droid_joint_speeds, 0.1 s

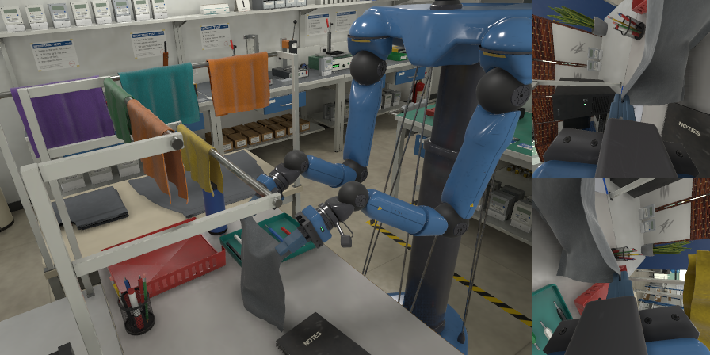R joints -8 1 120 -3 -59 -84, 611 -155 249, 89 7 -46, 46 -2 89, 2. L joints -21 7 113 -11 -58 -76, 623 42 250, 88 -17 -45, -45 3 -89, 2. Torso joints 675. Base. Camera 1057 674 834, -48 -76 -45, -83 56 -5

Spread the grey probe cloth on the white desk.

[-0.06, -0.14, 0.16, -0.04, -0.16, 0.07, 0.97, -0.07, -0.17, 0.17, -0.05, -0.10, 0.07, 0.98, 0.000, 0.000, 0.000, 0.00]
